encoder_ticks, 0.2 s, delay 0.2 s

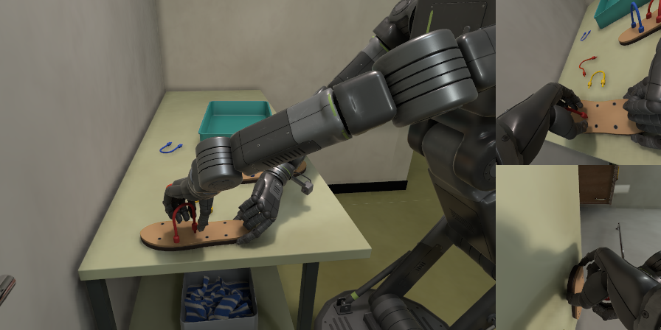R joints 38 15 -68 80 16 -29 -35, 527 63 12, 77 0 -64, 0 100 0, 37, tips 15 12 124, 15 84 126, 6 46 63, -10 43 56, -22 42 51. L joints 81 15 -121 43 -21 33 107, 622 72 54, 6 -10 -99, -45 88 -12, 27, tips 15 -26 124, 21 -68 126, 4 -68 125, -13 -68 122, -28 -70 109. Torso joints 380. Base. Camera 607 661 454, -15 -89 -42, -99 16 1
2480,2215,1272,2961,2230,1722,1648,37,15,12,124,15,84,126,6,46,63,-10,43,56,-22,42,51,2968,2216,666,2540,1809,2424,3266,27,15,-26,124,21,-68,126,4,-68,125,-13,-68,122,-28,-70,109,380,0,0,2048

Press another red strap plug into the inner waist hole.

2481,2215,1272,2961,2230,1721,1648,22,14,32,121,17,64,124,7,46,62,-10,43,55,-21,42,51,2957,2210,671,2526,1810,2425,3258,28,15,-25,124,21,-68,125,4,-68,125,-12,-68,122,-28,-70,109,380,0,0,2048
